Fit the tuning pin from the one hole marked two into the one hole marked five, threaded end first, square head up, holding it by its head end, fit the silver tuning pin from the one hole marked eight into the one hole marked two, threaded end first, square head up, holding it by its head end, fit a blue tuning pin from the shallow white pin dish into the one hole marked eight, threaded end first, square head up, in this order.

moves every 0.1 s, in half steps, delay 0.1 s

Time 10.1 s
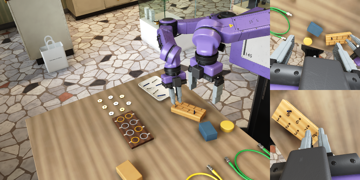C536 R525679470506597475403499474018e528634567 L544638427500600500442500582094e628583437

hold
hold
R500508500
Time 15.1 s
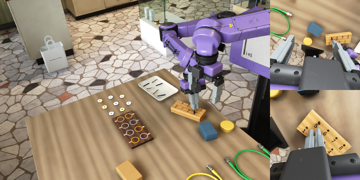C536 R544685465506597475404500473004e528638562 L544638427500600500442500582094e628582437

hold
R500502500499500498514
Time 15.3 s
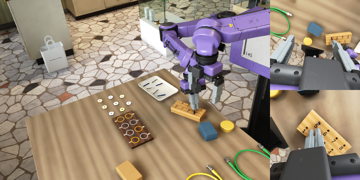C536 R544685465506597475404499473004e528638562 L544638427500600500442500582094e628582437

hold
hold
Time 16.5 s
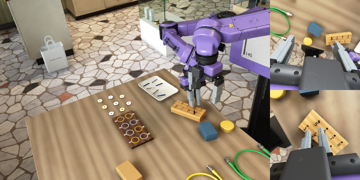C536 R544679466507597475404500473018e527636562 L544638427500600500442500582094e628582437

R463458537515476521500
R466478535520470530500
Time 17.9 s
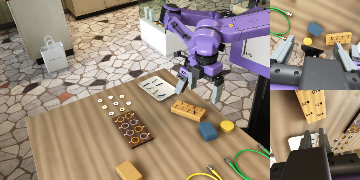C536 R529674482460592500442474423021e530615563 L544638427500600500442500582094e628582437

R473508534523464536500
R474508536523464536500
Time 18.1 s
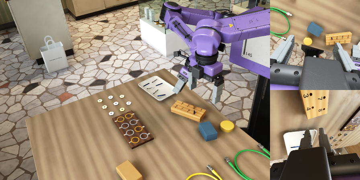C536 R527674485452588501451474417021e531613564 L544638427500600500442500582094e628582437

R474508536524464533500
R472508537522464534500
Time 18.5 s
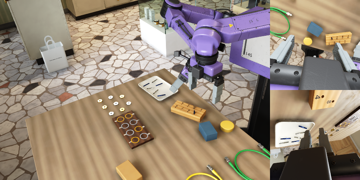C536 R523675490437578500472478407021e532609566 L544638427500600500442500582094e628582437

R470510538523466536500
R470510538523466536500
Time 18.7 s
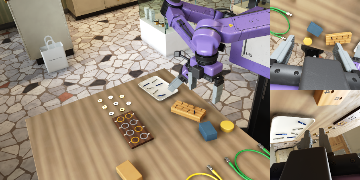C536 R521676493430571498483481403021e532608568 L544638427500600500442500582094e628582437

R470510538523466536500
R470514538522466534500
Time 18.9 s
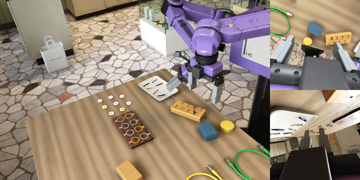C536 R518677496424565496493486401021e533607570 L544638427500600500442500582094e628582437

R472520537521468532500
R479534529516474523500
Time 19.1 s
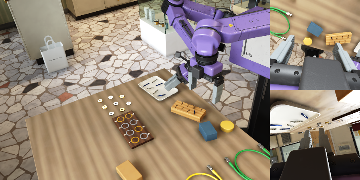C536 R516678498419558492503491400021e534606571 L544638427500600500442500582094e628582437

R487544518
R496542509506492508500
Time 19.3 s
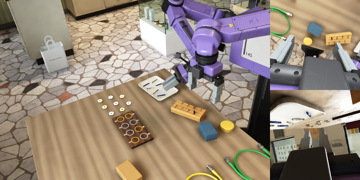C536 R514680501416552489511497401021e534605573 L544638427500600500442500582094e628582437

R497534504
hold
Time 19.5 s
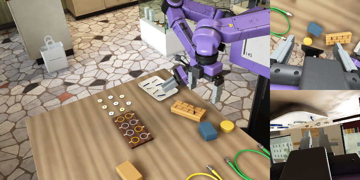C536 R513683502415551487515499401021e533606572 L544638428500600500442500582094e628582437

hold
hold
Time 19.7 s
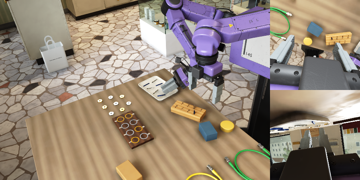C536 R513685502414550487515500401021e533607570 L544638427500600500442500582094e628582437

hold
hold
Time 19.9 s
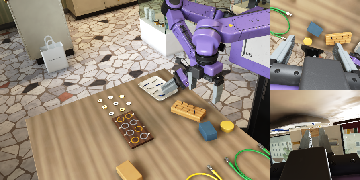C536 R513686502414550487515500401021e533607570 L544638427500600500442500582094e628582437

R502512499500500500493
R502522499
R503524501
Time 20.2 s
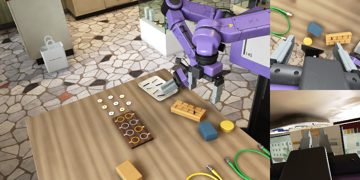C536 R513686502414550487515500401014e533607570 L544638427500600500442500582094e628582437

R500520500
hold
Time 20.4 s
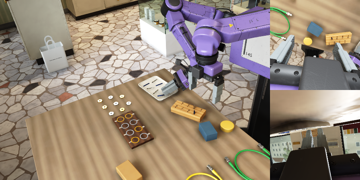C536 R513688502414550487515500401014e532608569 L544638427500600500442500582094e628582437

hold
hold
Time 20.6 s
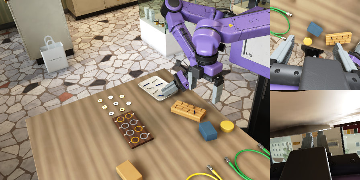C536 R513689502414550487515500401014e532609568 L544638427500600500442500582094e628582437

R500500500500500500486
hold
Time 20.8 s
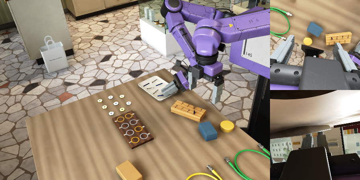C536 R513689502414550487515500401014e532609568 L544638427500600500442500582094e628582437

hold
hold
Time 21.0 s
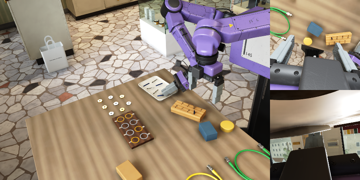C536 R513689502414550487515500401002e532609568 L544638427500600500442500582094e628582437

hold
hold
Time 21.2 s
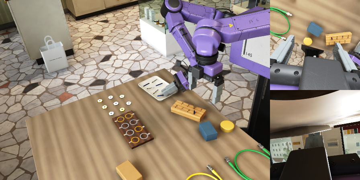C536 R513689502414550487515500401002e532609568 L544638427500600500442500582094e628582437

R502480499499502498500
R503462496497502495500
R506452490496506484500
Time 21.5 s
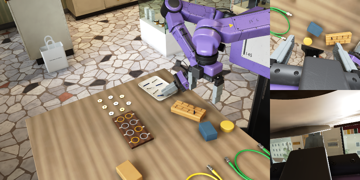C536 R513689502414550487515500401002e532609568 L544638427500600500442500582094e628582437

R509456482493510474500
R513466473492514463500
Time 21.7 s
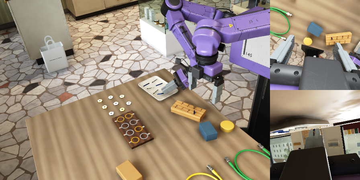C536 R513685502415552488514499401002e533608571 L544638427500600500442500582094e628582437

R513474469489516456500
R514478466489518452500
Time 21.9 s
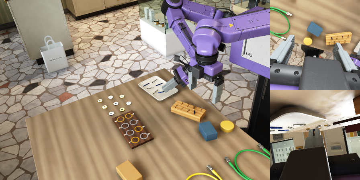C536 R514683500419558489510496401002e533608573 L544638428500600500442500582094e628582437

R514480466488518450500
R514482466488518450500
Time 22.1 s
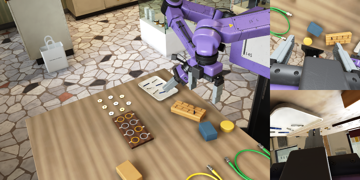C536 R515681498426567491505493400002e533609575 L544638427500600500442500582094e628582437

R514482466488518450500
R513482464487518448500
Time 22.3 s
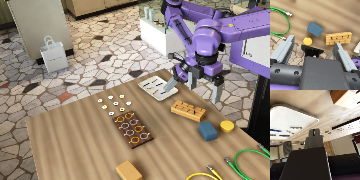C536 R516680495435576493499490401002e533610576 L544638427500600500442500582094e628582437

R511482465487518448500
R511482465487518448500
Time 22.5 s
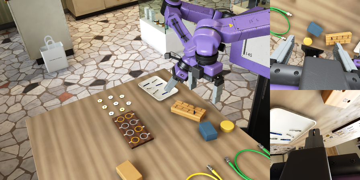C536 R517678493445583493493487401002e532611576 L544638427500600500442500582094e628582437

R510484468488518450500
R510484468488520450500
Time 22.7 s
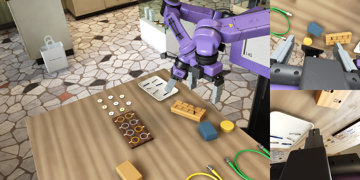C536 R518677490456590493486485402002e532612576 L544638427500600500442500582094e628582437

R510486468488518450500
R509486469488520450500
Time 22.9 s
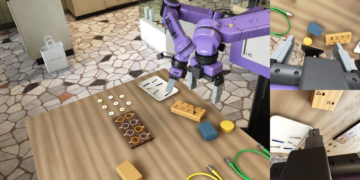C536 R519676488468594492480484403002e531613575 L544638427500600500442500582094e628582437

R509488469488518450500
R509488469488518450500
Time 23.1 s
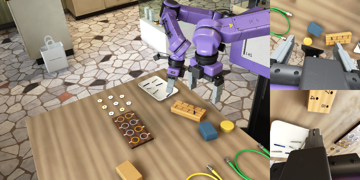C536 R519675485479597490473485405002e531615575 L544638427500600500442500582094e628582437

R509488469488518450500
R509490469488520450500
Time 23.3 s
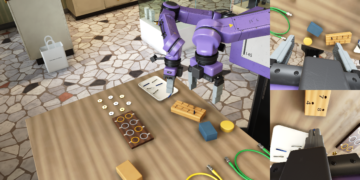C536 R520674483492599488466486407002e530616573 L544638427500600500442500582094e628582437

R510492470488520450500
R510492470488520450500
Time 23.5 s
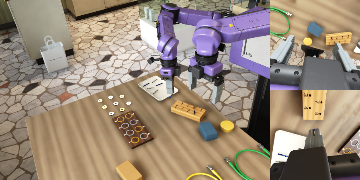C536 R521673481504599485460488409002e530618572 L544638427500600500442500582094e628582437

R508492471488518450500
R508496471488518450500
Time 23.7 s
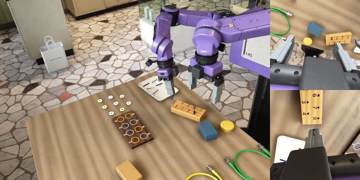C536 R521673478516597481454490412002e529620571 L544638427500600500442500582094e628582437

R509504473489518452500
R507520478490514463500
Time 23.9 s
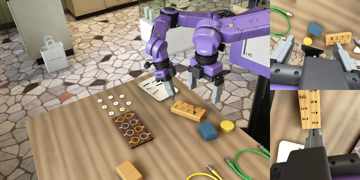C536 R522672476527594478449494414002e529622570 L544638427500600500442500582094e628582437

R504532487494510476500
R503534492
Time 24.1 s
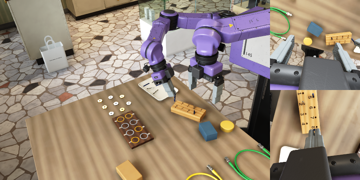C536 R522673474537589474445498417002e528625569 L544638427500600500442500582094e628582437

R501526497
R502516499
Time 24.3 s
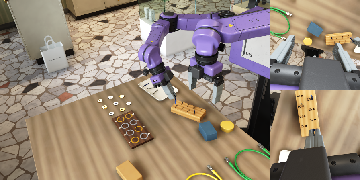C536 R523676474540587472443500418002e528627568 L544638427500600500442500582094e628582437

R500508500499500498500
hold
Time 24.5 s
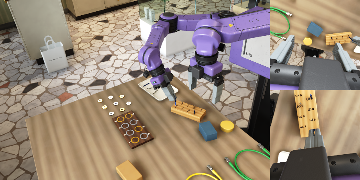C536 R523677473541587472443500418002e528628568 L544638427500600500442500582094e628582437

hold
hold
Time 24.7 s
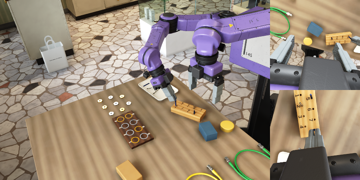C536 R523678474541587472443500418002e528628568 L544638427500600500442500582094e628582437

hold
R500504500
R500508500
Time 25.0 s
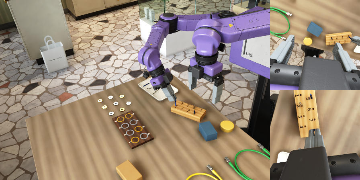C536 R523678474541587472443500418002e528628568 L544638427500600500442500582094e628582437

R500512500
R500512500
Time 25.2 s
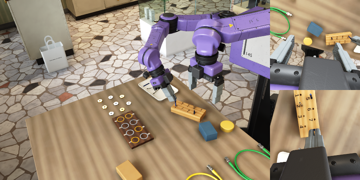C536 R523678474541587472443500418002e528628568 L544638427500600500442500582094e628582437

R500512500
R500512500
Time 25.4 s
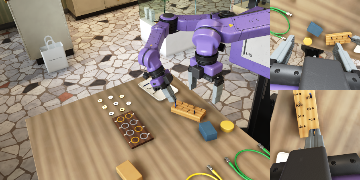C536 R523679473541587472443500418002e528629568 L544638427500600500442500582094e628582437

R500516500
R500522500
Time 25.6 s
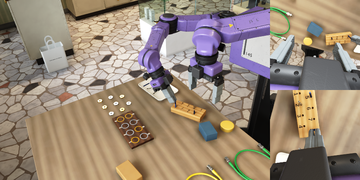C536 R522680473541587472443500418002e528629568 L544638427500600500442500582094e628582437

R500526500
R500528500
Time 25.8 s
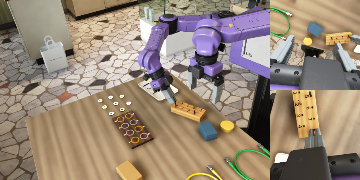C536 R522681473541587472443500418002e528630568 L544638427500600500442500582094e628582437

R500520500
hold
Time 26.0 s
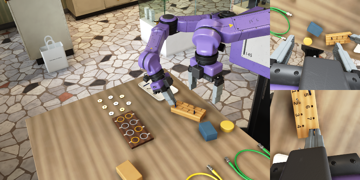C536 R522683473541587472443500418002e528631568 L544638427500600500442500582094e628582437

hold
hold
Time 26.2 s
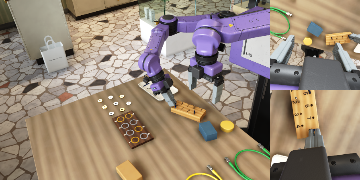C536 R522685473541587472443500418002e528631568 L544638427500600500442500582094e628582437

hold
R500500500500500500516
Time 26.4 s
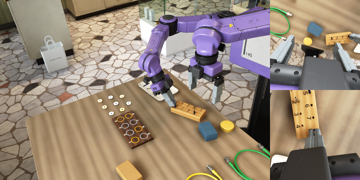C536 R522685473541587472443500418002e528631568 L544638427500600500442500582094e628582437

hold
hold
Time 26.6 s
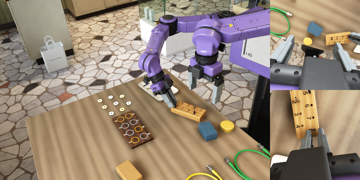C536 R522685473541587472443500418018e528631568 L544638427500600500442500582094e628582437

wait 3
R502476499
R503450505502500504517
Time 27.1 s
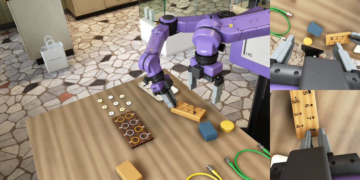C536 R522685473541587472443500418018e528631568 L544638427500600500442500582094e628582437

R503420532508500512500
R507402566515500521529
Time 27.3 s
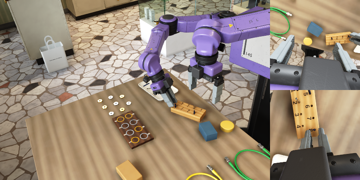C536 R522683473541587472443500418024e528630568 L544638427500600500442500582094e628582437

R508394595520500530500
R509388610525500535517
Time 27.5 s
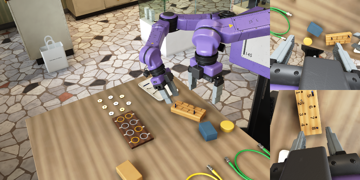C536 R523676477538589474443500418053e528626571 L544638427500600500442500582094e628582437

R510386616525500536500
R510390612525500535500
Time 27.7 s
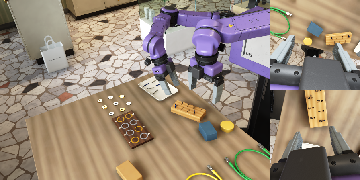C536 R523668484530593479443499418070e530621577 L544638427500600500442500582094e627582437

R509418583520500526500
R506450551
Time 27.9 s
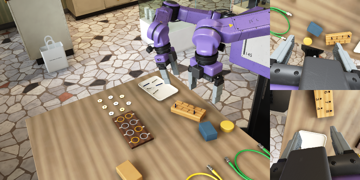C536 R524659493521597485443499418070e532616582 L544638427500600500442500582094e627582437

hold
R499494507
